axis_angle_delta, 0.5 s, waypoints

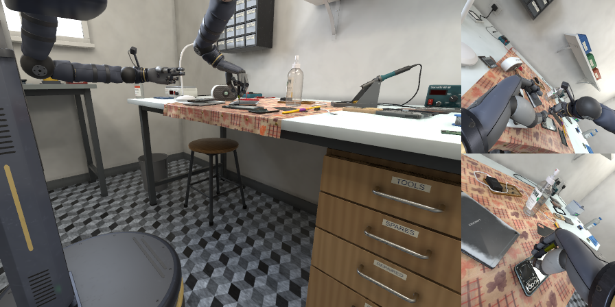R 601 -15 816, 14 -9 -99, 68 -72 16, 4, tips 15 37 124, 24 56 125, 6 57 124, -10 41 63, -21 39 57. L 470 230 905, 29 -96 0, -96 -29 0, 35, tips 15 -22 124, 24 -72 125, 6 -72 125, -10 -40 66, -22 -39 59. Base. Camera -69 -724 856, 63 72 -29, 75 -66 0

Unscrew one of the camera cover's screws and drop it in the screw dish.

right position: -0.1 -0.1 -0.8; rotation: 0.01 0.08 1.00 11.7; gripper: 0.0; thumb: 0.2 1.8 -0.7; index: -0.2 -1.1 -0.4; middle: -0.1 -0.7 -0.3; ring: 0.0 0.0 -0.5; little: 0.0 0.1 -0.4
left position: 0.1 0.0 -0.1; rotation: 0.21 0.98 -0.01 0.1; gripper: 3.5; thumb: 0.0 0.0 0.0; index: 0.0 0.0 0.0; middle: 0.0 0.0 0.0; ring: 0.0 0.0 0.0; little: 0.0 0.0 -0.1
base: 0.0 0.0 0.0
